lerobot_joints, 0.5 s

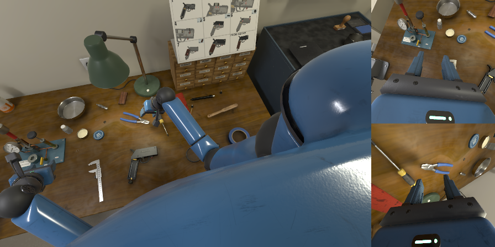R joints -8 7 97 19 -79 26, 559 -76 127, 37 37 -85, 21 86 46, 52. L joints 26 -11 135 11 -80 143, 460 350 251, 69 12 -72, -13 -95 -28, 47. Torso joints 727. Base. Head -29 63. Camera 86 -31 872, 40 -22 -89, -48 -88 0
{"right_j1.pos": -8.3, "right_j2.pos": 7.5, "right_j3.pos": 96.8, "right_j4.pos": 18.5, "right_j5.pos": -78.9, "right_j6.pos": 26.0, "right_grip.pos": 55, "left_j1.pos": 25.6, "left_j2.pos": -11.3, "left_j3.pos": 134.6, "left_j4.pos": 11.2, "left_j5.pos": -80.4, "left_j6.pos": 143.1, "left_grip.pos": 50, "t1.pos": 726.7, "forward.pos": 0.0, "left.pos": 0.0, "turn_left.pos": 0.0, "pan.pos": -28.9, "tilt.pos": 62.9}

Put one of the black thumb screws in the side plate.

{"right_j1.pos": 10.2, "right_j2.pos": 6.9, "right_j3.pos": 100.1, "right_j4.pos": 33.9, "right_j5.pos": -78.4, "right_j6.pos": 54.9, "right_grip.pos": 55, "left_j1.pos": 25.6, "left_j2.pos": -11.3, "left_j3.pos": 134.6, "left_j4.pos": 11.2, "left_j5.pos": -80.4, "left_j6.pos": 143.2, "left_grip.pos": 50, "t1.pos": 726.7, "forward.pos": 0.0, "left.pos": -0.1, "turn_left.pos": 0.0, "pan.pos": -28.9, "tilt.pos": 62.9}
